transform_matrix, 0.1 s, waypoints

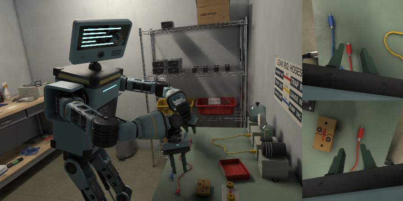R 546 -278 927, 18 -37 -91, -90 -44 1, 35. L 547 149 926, 13 47 -87, 96 -29 -2, 38. Base. Camera 711 -1132 1473, -28 92 -26, 96 27 -9
right matrix: 0.406 -0.897 0.177 0.546 -0.816 -0.443 -0.371 -0.278 0.411 0.006 -0.912 0.927; gripper: 0.035
left matrix: 0.265 0.956 0.126 0.547 0.833 -0.293 0.469 0.149 0.485 -0.019 -0.874 0.926; gripper: 0.038
base: 0.000 0.000 0.000

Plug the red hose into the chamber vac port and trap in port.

right matrix: 0.233 -0.967 0.102 0.538 -0.878 -0.255 -0.406 -0.318 0.418 0.005 -0.908 0.909; gripper: 0.038
left matrix: 0.070 0.997 0.020 0.542 0.866 -0.070 0.495 0.150 0.495 -0.017 -0.869 0.910
